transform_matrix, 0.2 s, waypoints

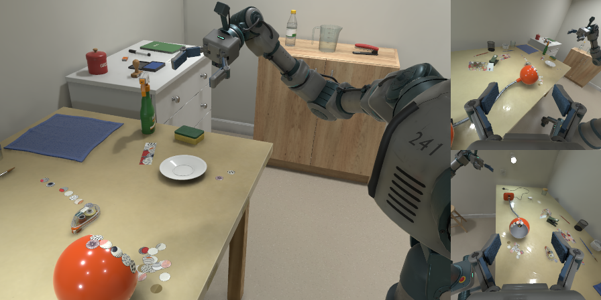R 493 -249 410, 40 85 -34, 91 -36 20, 91. L 460 413 360, 53 -82 -22, -80 -57 19, 96. Base. Camera 273 540 685, 15 -86 -49, -98 -19 2
right matrix: -0.050 0.913 0.404 0.493 0.387 -0.355 0.851 -0.249 0.921 0.199 -0.335 0.410; gripper: 0.091
left matrix: 0.284 -0.797 0.533 0.460 -0.075 -0.573 -0.816 0.413 0.956 0.191 -0.223 0.360; gripper: 0.096
base: 0.000 0.000 0.000

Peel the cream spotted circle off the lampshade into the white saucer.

right matrix: -0.010 0.954 0.300 0.499 0.433 -0.266 0.861 -0.227 0.901 0.139 -0.411 0.380; gripper: 0.056
left matrix: 0.283 -0.797 0.533 0.461 -0.075 -0.573 -0.816 0.415 0.956 0.191 -0.222 0.360
base: 0.000 0.001 0.000
